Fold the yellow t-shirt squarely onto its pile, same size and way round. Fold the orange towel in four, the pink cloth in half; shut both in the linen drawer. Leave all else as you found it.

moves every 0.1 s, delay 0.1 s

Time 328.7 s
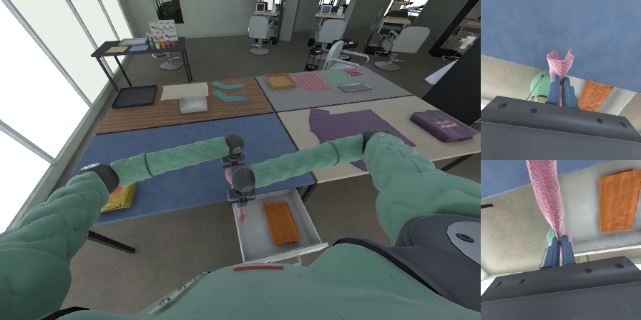C551 R498683322493600499598507519006e622609347 L489683368494600500598506519006e376622319 E488550

R491501469 L491501469
R492502470500500501500 L492502470
R492502472500500502500 L492502472499500502500e491502493
R492503473 L493503473e493501495
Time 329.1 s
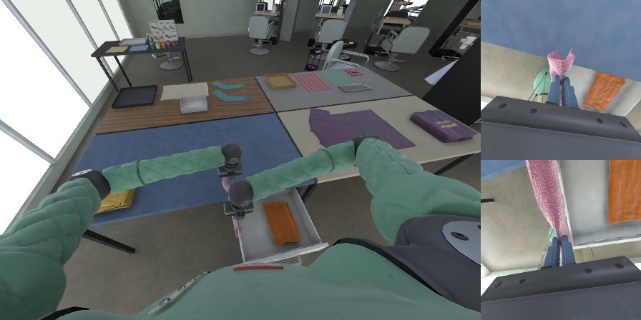C551 R494684309491600499598509519006e617616346 L485684355492600499598508519006e371624314 E488550

R493507474499500503500 L493506475499500503500
R493511475499500504500 L493511475499500504500
R495518476499500504500e499515490 L494517477499500505500
R495524477499500505500e501515488 L495524477499500505500
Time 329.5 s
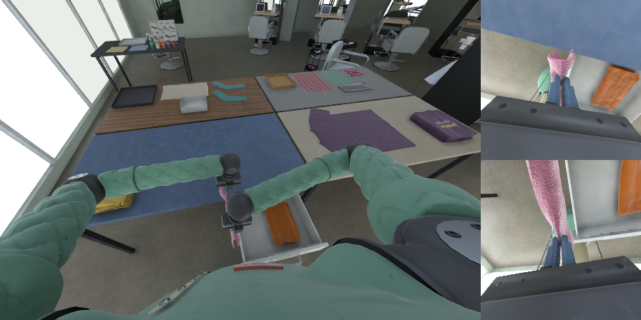C551 R491687298487599498597513519006e614623344 L482687344487599498597513519006e368626311 E488550

R495528483499500505500e505515486 L496528482499500505500
R497529488499500505500e509512486 L497529489499500505500
R499530494499500507500e515507486 L499530495499500506500
R501531499498500508500 L500531498498500508500
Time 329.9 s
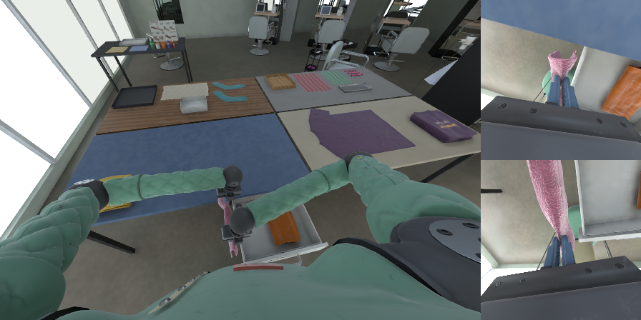C551 R489700291480598496596520518006e616631338 L480700337480598496596521519006e370631309 E488550

R502532499498500508500 L501531500498500508500
R503531499499500508500 L503530500499500508500
R504527500499500509500e517500487 L504527500499500508500
R505522500498500509500 L505523500499500508500e526507509
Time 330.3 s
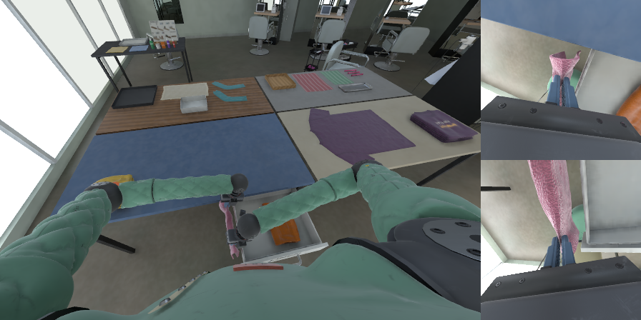C551 R490714291468595494593532518006e623634329 L481714337468595494593533518006e379636310 E488550

R511520502498500509500 L511519501499500508500
R518517503498500509500 L518516503498500509500
R526514504498500509500 L526514504498500509500e546505518
R530511505499500508500 L531511505499500508500e551493527
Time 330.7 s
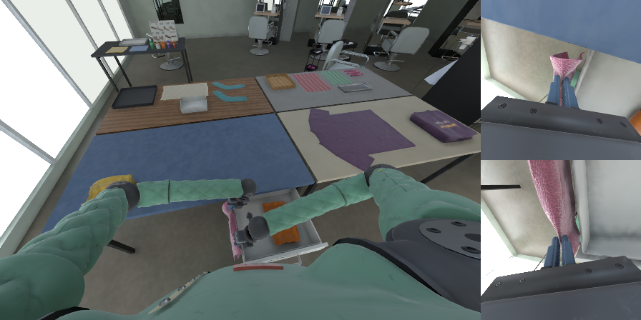C551 R495724292456589491588545517006e634632323 L486724338456589491588545517006e392641314 E488550

R527507505499500507500 L528506506499500506500e546485528
R520504503499500505500 L520503504499500505500e536484523
R510501501 L509500502e521490513
hold
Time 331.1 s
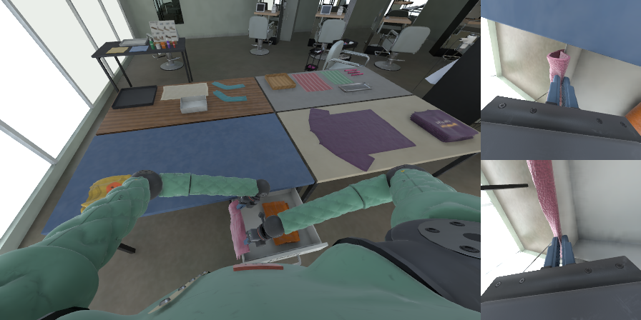C551 R505727294447584490582554516006e644624317 L496727340447584490582554516006e409636324 E488550

hold
L499499498
hold
hold
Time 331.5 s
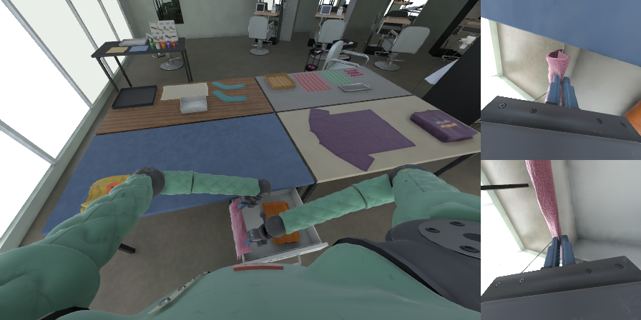C551 R506727294447584490582554516006e646624316 L498728340447584490582554516006e411635325 E488550

hold
hold
R499500499
hold
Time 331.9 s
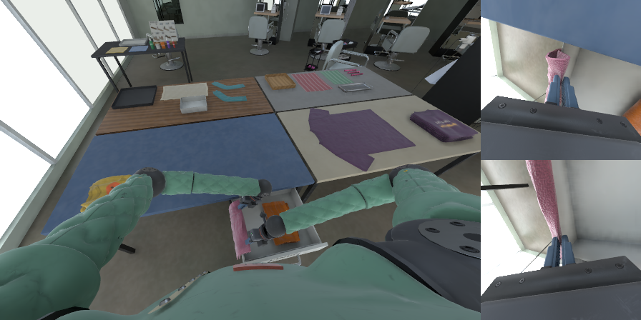C551 R506728294446584490582555516006e645624316 L498728340447584490582554516006e411635325 E488550

hold
hold
R500499499
hold
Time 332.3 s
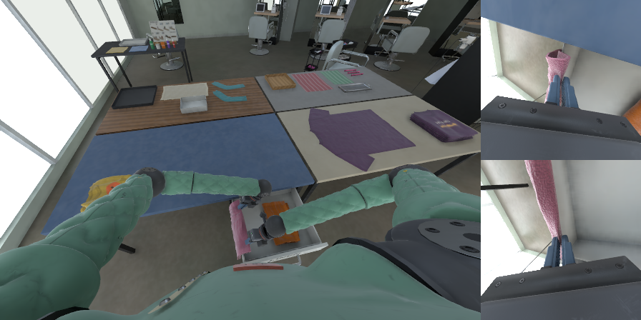C551 R506728295446584490582554516006e645624316 L498728340447584490582554516006e411635325 E488550

hold
hold
hold
R501501499 L501502499
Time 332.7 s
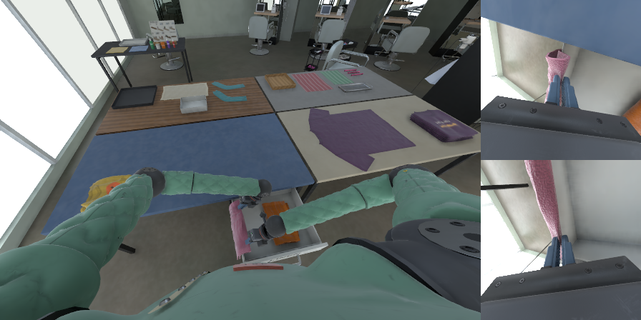C551 R506728295446584490582554516006e645624316 L498728340447584490582554516006e411635325 E488550

R503505500 L503505500
R506508500 L505508500
R508510500 L507510501
R509512500 L508511501
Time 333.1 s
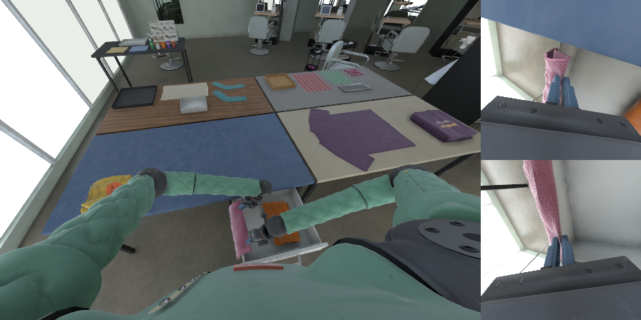C551 R508730295446584490582554516006e646624316 L499729340447584490582554516006e413636325 E488550

R508512500 L509511500
R508511500 L509511500
R509511500500499500500 L508511501
R509511500 L508511501
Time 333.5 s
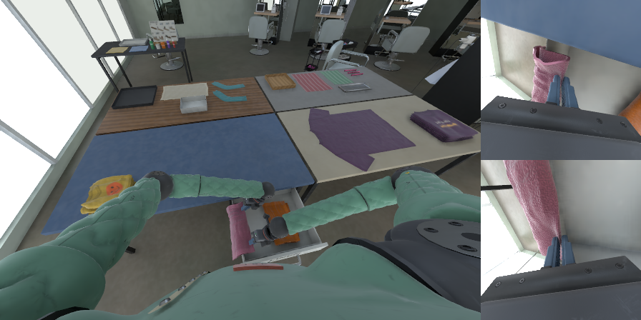C551 R512736296446584490582555516006e647624314 L503736341446584490582555516006e418639323 E488550

R509511501 L509511501
R509511501500500499500e498496506 L509511501e517503500
R509511501500500498500e497497507 L508511501501501499500
R508511501e497498505 L509511501501501498500
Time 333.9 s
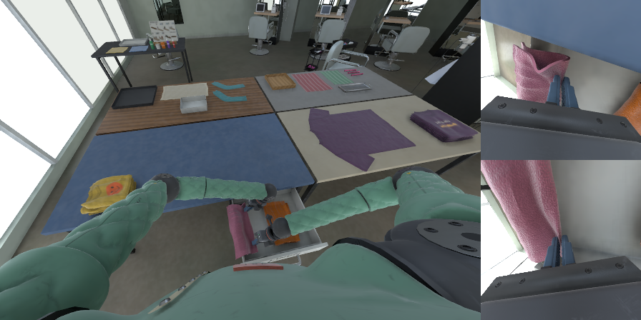C551 R516740296446584489582555517006e647623314 L506740342446584489582555516006e424642322 E488550

R509512500500500498500e498499503 L508511501500500498500
R509511500e499499503 L509510501
R510510501501500499500e499498503 L510509501501500498500
R510508501501500498500 L511508501
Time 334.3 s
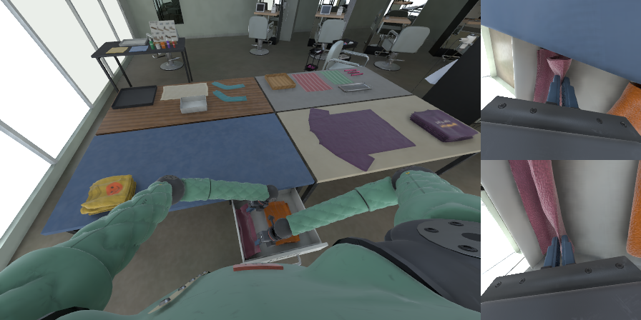C551 R520746297449585489584552516006e647624314 L511746343448585490583553516006e429644321 E488550

R511507501 L511507502501500498500
R512507502500500498500 L512507502
R514506502 L513505502500500498500
R514504502501500498500 L514504502501500498500
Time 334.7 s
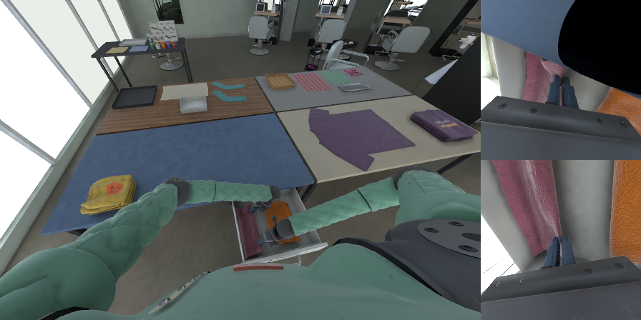C551 R525750298451586490585550517006e648623314 L516751344450586491585550517006e434646320 E488550

R514503501501500498500 L514503502501500498500
R513502501500500498500 L514502502
R513501502 L513501502500500498500
R511500502500500499500 L511500502
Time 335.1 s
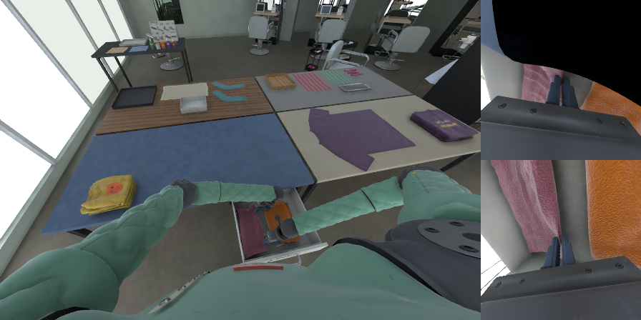C551 R531752299453588490586548517006e650620313 L522753345452587491586548517006e440647319 E488550

R508500501501500499500 L508499501501500499500
R504499500 L504498500
hold
hold
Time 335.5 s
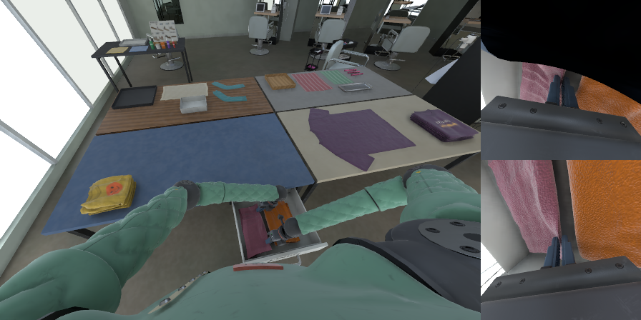C551 R535753300454588491587547517006e652619312 L526753346454588491587547517006e443647318 E488550

hold
hold
R500499499500500500503 L500498499500500500503
R500499498500500500511 L501498499500500500511
R500498498 L501498499
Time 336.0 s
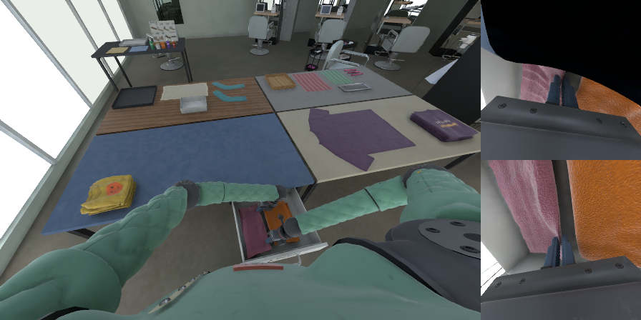C551 R536753300454588491587547517009e652618312 L526753346454588491587547517006e443647318 E488550

R500498499500500500509 L501498499500500500520e508497502
R501498499 L501497500
hold
hold
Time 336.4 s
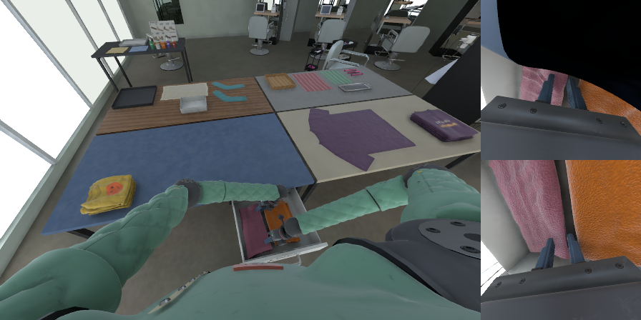C551 R536752300454588491586547517026e652618312 L527752346454588491587547517026e444646319 E488550

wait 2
R502493499500500499500 L503493499500500499500
R505486500500500498504e503487506 L506486500500500499504
R507479500501500498500e506482506 L507479501500500498500
R508474500501500497507e509480503 L508474500500500497508
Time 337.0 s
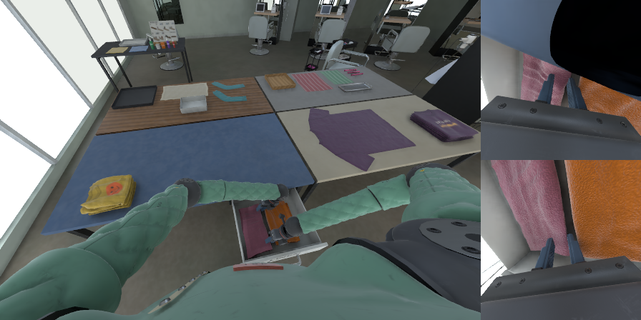C551 R537750301455589491587546517026e653616312 L528750346454589491587546517026e444645319 E488550

R506471500501500494500e508482502 L506471500501500494500
R504471499502500491505e505485504 L504470500502500491504
R501470499502500490500 L502470499502500490500
R501469498502500489504 L501469499503500489504
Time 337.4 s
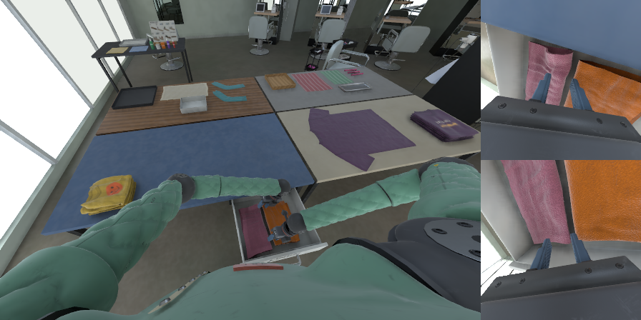C551 R540740301461592492590540518038e657608312 L531740347461592492590540517038e436642323 E488550

R501469498503500488500 L501469499503500488500
R500471497503500487504 L500470497502499488504e473493502
R497471497503500486500 L498470497502499487500e471493501
R496471498503500487500 L496471498503500487500
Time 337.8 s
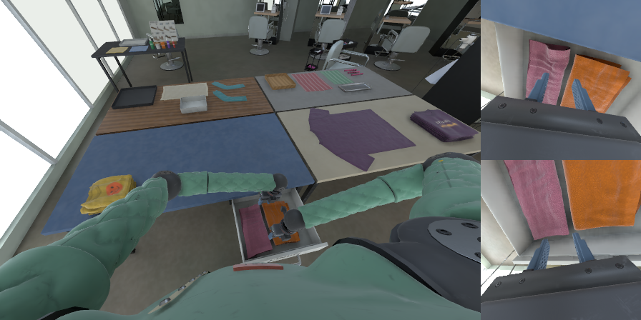C551 R541725300480598496596521519046e658605314 L532725346479598496596521519046e423639324 E488550

R495476497502500489500e487500517 L495476498502500489500
R496483497501500492500 L496483497501500492500
R498491498 L498491498501500496500
R500497499501500498503 L500497499501500499503
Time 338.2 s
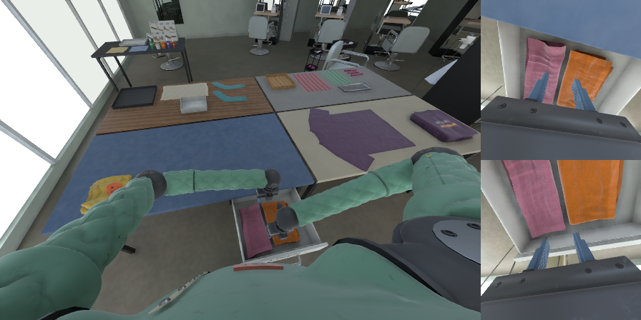C551 R540715300496600499598505519046e653606320 L531715346496600498598504519046e411637323 E488550

L501499499500500500500
R499499498500500500500
hold
hold
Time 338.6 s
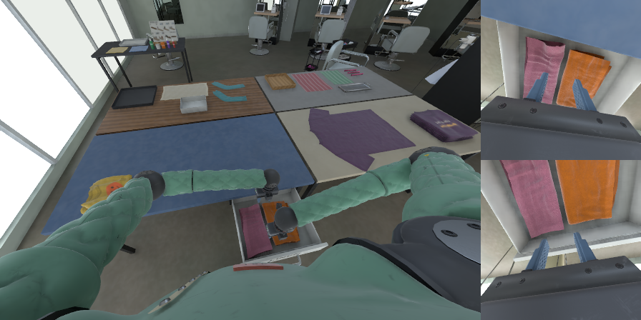C551 R540715300497600499598503519049e652607321 L531715346497600499598504519049e410638323 E488550

R499499499
hold
hold
R502498496501496500500 L494495497
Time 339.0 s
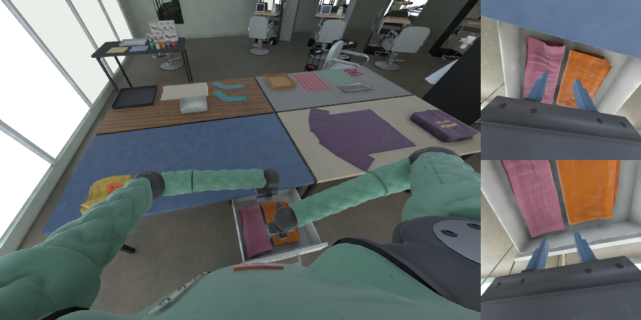C551 R540715300497600499598503519049e652607321 L531715346497600499598503519049e411638323 E488550

R504496492502493500497 L487490495500500500506
R506494488503489499500 L480486494500500499500
R508493485504486498500 L475484492501500499505e475492499
R509494485504484499500 L473482491e474490499
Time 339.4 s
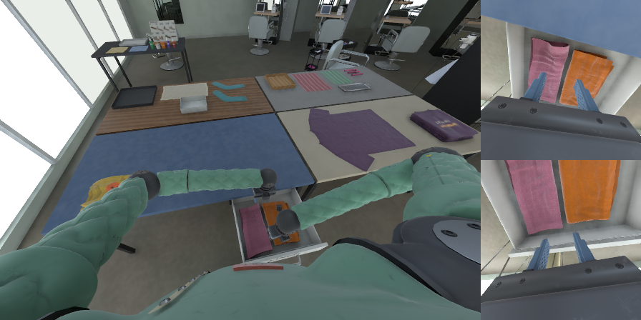C551 R541714297497600502596502529046e653606320 L526712344497600499598503519055e404636322 E488550

R509495485504484499500 L474483492500500499504e475491497
R509496485504484499500 L473484493
R508497485504485499500 L474485492500500499505
R508497485504485499500 L474485492
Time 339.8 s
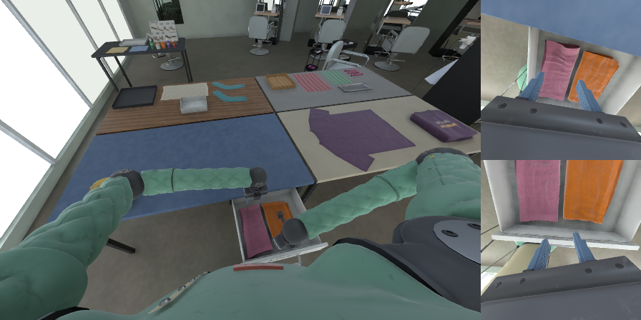C551 R546712291498600507586498551046e656605318 L515705342499600500598501519063e392632321 E488550

R508498484504484498497e509502488 L474487491500500500504
R507499485504485498500e509503486 L475488491500500500500
R507499484505485498500e508503488 L475488492500500499504
R506499484506485498500e505504490 L476489492
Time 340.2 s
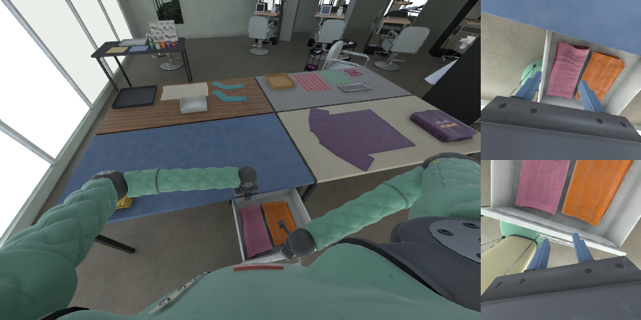C551 R549711285498599513572493569043e659606313 L504699338499600500598501520072e381629318 E488550

R507501484506485497500e506506487 L476490492500500500504
R507502484506485497500e508507484 L477490492
R507504483506485497496e508508482 L477491492500500500504
R507505483506485497500e505507486 L478492491
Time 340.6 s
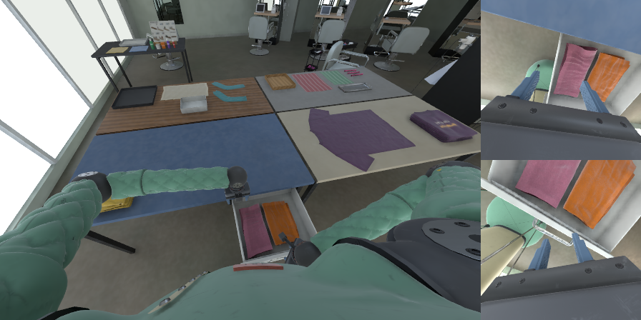C551 R552712280498598519556485581043e661610307 L495696336500600500598500519080e370626314 E488550

R506505483506485497500e504506488 L478492492500500500504
R505506485506486498500e503505490 L477493492
R505507485506486498500e503506488 L476492492500500501505
R504508487506486497500e505507485 L475492493
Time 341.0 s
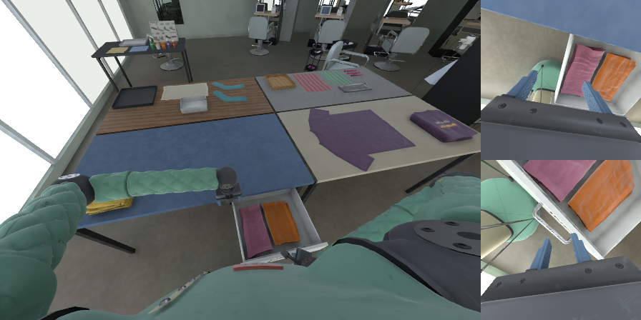C551 R556715272496596529533474591039e663613301 L484692333500600500598499519088e361622309 E488550

R504510488506485497496e505507484 L474492492500500500504
R503511490507486497500e501507491 L472492492
R501512492508487497500 L469491492500500500505
R499518493509488497500e492516496 L466491493e473484482
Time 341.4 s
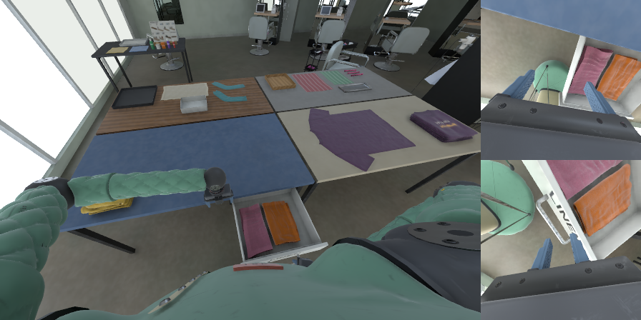C551 R558719267493593536511465593035e664617295 L473689330500600500598500519097e351618303 E488550

R498525493510489496500e493522488 L463492492500500500506e471482479
R498530494511490496500 L461492491e470482475
R498532495511490497497 L462491490e472483474
R498529496509491498500 L467493492e476485477
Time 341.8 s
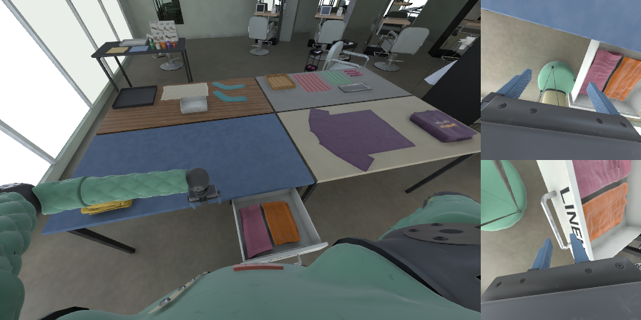C551 R557730265491587548493451587035e660627291 L458686327500600500598500519108e338611293 E488550

R498522497507494498500 L476495494
R498511499 L487497496
hold
hold
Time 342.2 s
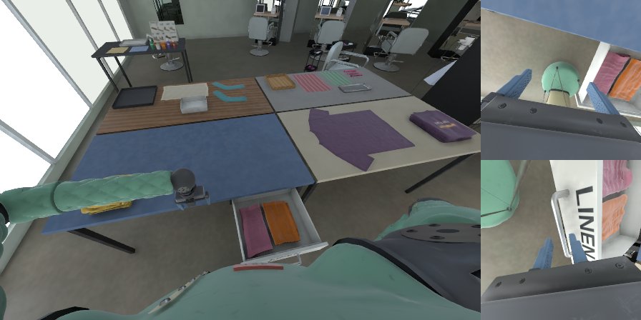C551 R557740265489582556484442580032e656634291 L447683326500600500598500519108e330606286 E488550

hold
hold
R499501500
R499504502
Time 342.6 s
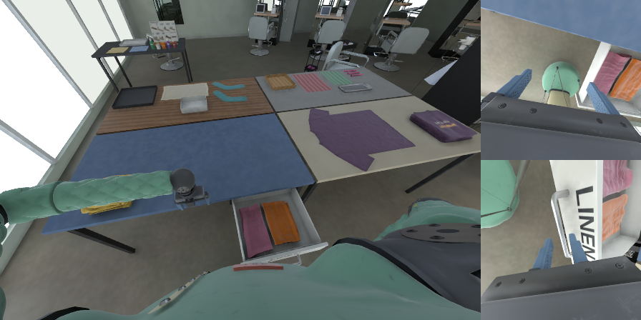C551 R557740264489582556484443580032e656634291 L447683325500600500598500519108e330606285 E488550

R498507505
R498510507
R498511508
R498511508
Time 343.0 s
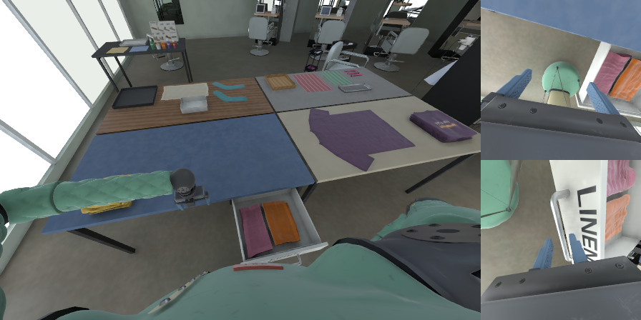C551 R556743266489582556484443580032e654635292 L447683325500600500598500519108e330606286 E488550

R498511507
R498511507
R498510507
R498510507
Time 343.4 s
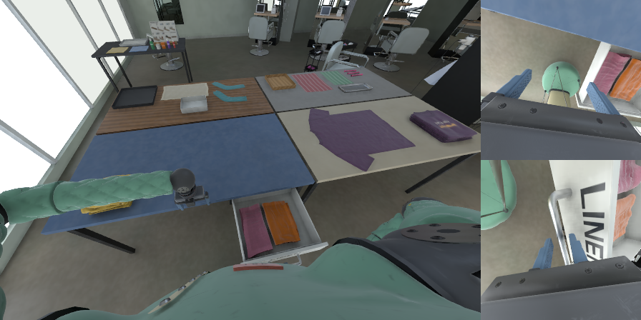C551 R556749270489582556484443580032e653637293 L447683325500600500598500519108e330606285 E488550

R498508506
R498506504e494502506
R499503502
hold
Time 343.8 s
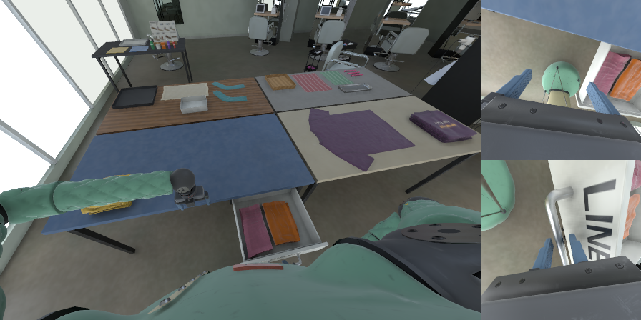C551 R555753273489582556484443580032e651638294 L447683325500600500598500519108e330606285 E488550

hold
hold
R500499499500500500489
hold
hold
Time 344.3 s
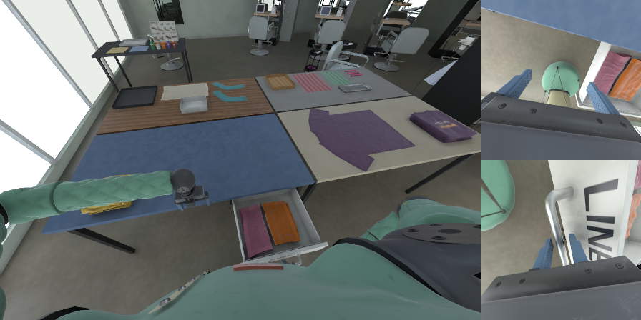C551 R555753273489582556484443581032e651638294 L447684325500600500598500519108e330606285 E488550

hold
R499499499501500500490
hold
hold
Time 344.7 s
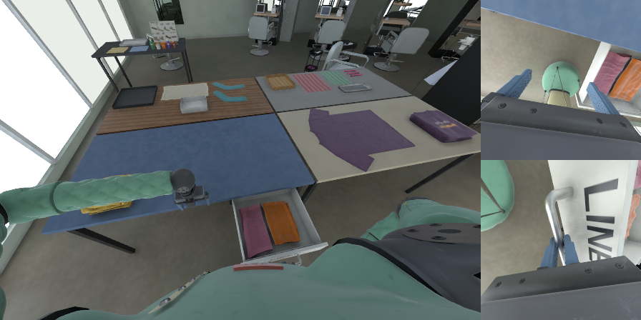C551 R555753273489582557484442580014e651639294 L447684325500600500598500519108e330606285 E488550

hold
R500499499500500500493
R500499499500500500493
R500499499500500500493
hold
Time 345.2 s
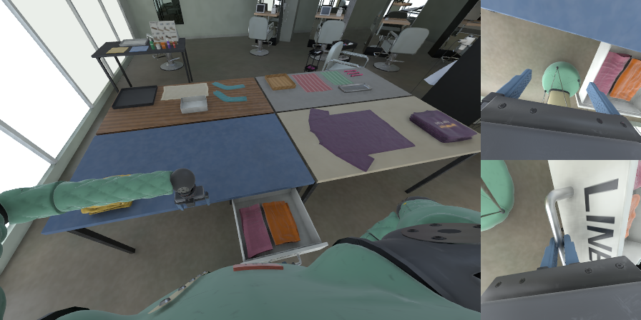C551 R555753273489582557484442580014e651639294 L447684325500600500598500519108e330606285 E488550

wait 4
R499499501
R498499505
R497499512
R495499521500500500500
R494499527
R493499528
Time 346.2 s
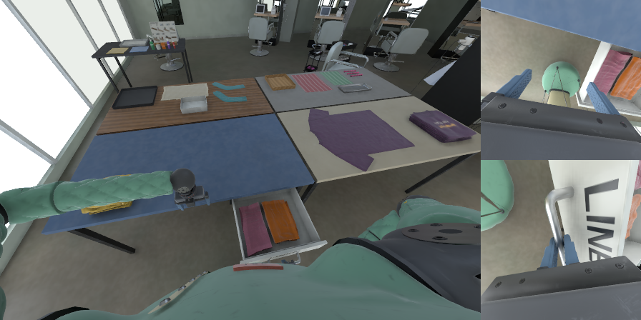C551 R554754277489582556484443581014e651638296 L447684326500600500598500519108e330606286 E488550

R493499528
R494499527
R494499527
R493499527
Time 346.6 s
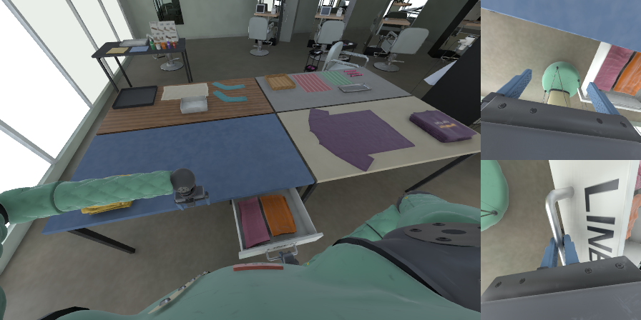C551 R553754285489583555484444581014e651635299 L447684326500600500598500519108e330606286 E488550

R493499527
R493499528
R493499528
R493499527501500500500
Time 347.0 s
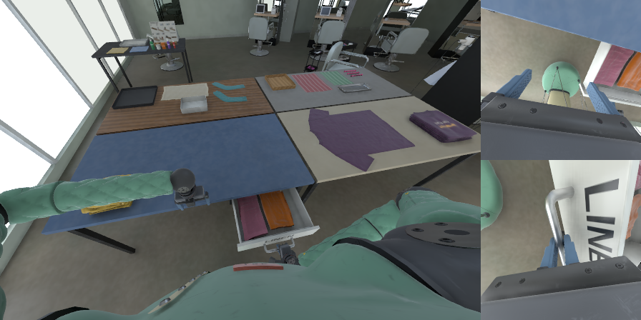C551 R551754296489583555484444581014e650634302 L447684326500600500598500519108e330606286 E488550

R493499527
R493499527
R493499528
R493499527
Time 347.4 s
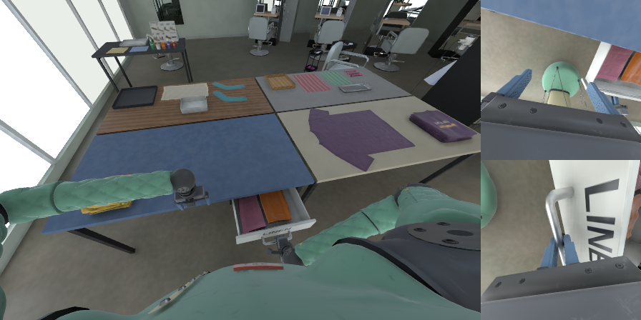C551 R549754303489583555484444581014e650632304 L447684326500600500598500519108e330606286 E488550

R493499527
R493499528
R493499527
R493499527
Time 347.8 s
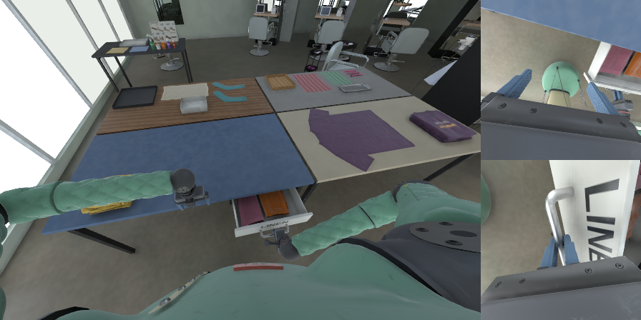C551 R547754314489583554483445582014e649631307 L447684326500600500598500519108e330606286 E488550

R493499527
R493499528
R493499527
R493499527
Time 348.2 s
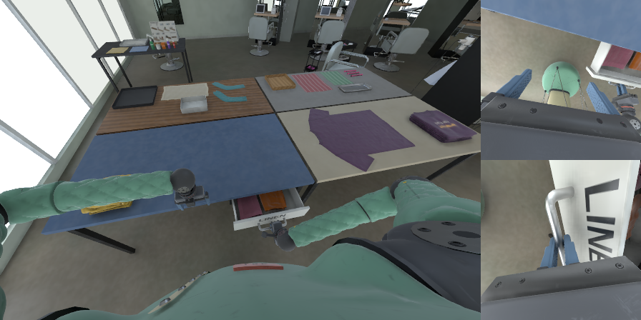C551 R545754322489583554484444582014e648630310 L447684325500600500598500519108e330606286 E488550

R493499527501500500500
R493499527
R493499527
R493499527
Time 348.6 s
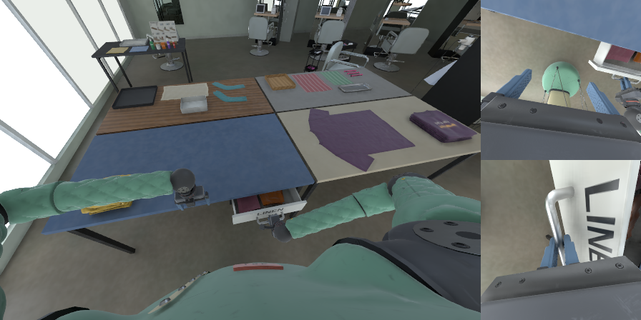C551 R543754333489583554483445582014e646629313 L447684325500600500598500519108e330606286 E488550

R493499527
R493499527
R493499527
R493499527
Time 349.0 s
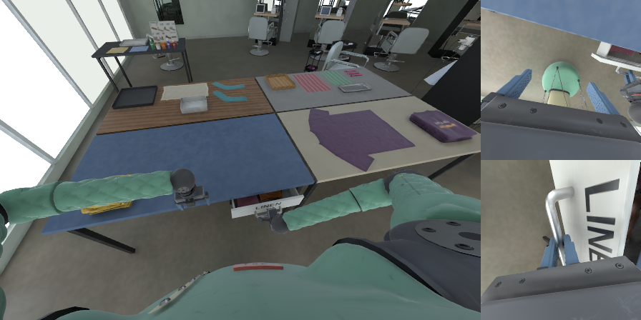C551 R542754342489584554483445582014e645628316 L447684325500600500598500519108e330606286 E488550

R493499525
R494499520
R496499514
hold
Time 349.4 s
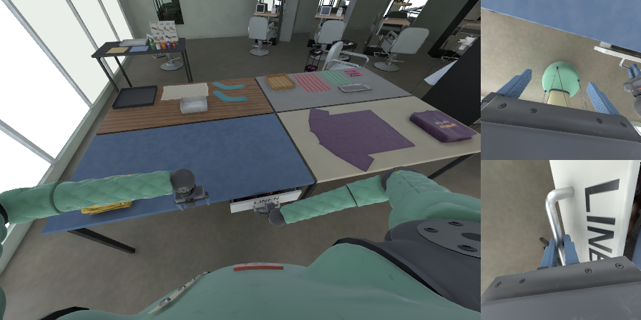C551 R540754349489583554483445582014e643628318 L447684325500600500598500519108e330606285 E488550

R497499506
hold
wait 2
R497499507
R497499508
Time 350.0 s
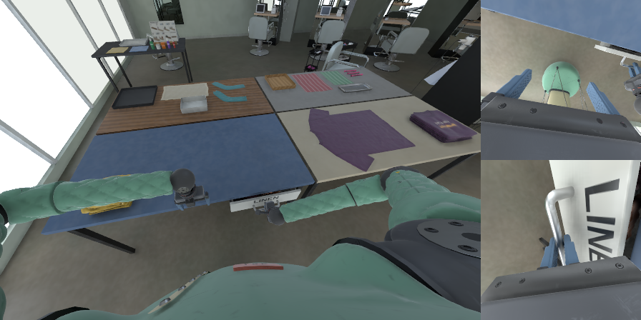C551 R540754351489583554483445582014e642628318 L447684325500600500598500519108e330606285 E488550

R497499509
R496499509
R496499510
R496499509
